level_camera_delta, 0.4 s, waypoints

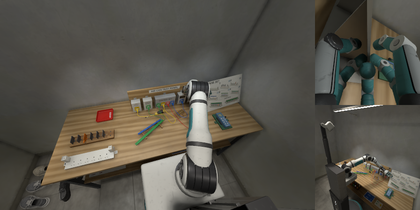R 484 726 756, 92 37 13, -1 34 -94, 26, tips 0 -30 146, 27 -9 146, 7 9 145, 12 -17 93, -8 -3 144. Base. Head -14 49. Camera 878, 0 75 66, 100 0 0

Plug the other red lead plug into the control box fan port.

R496500498500500500496t500500500i500499500m496495497r500500500l507502496 B500500500 E500500
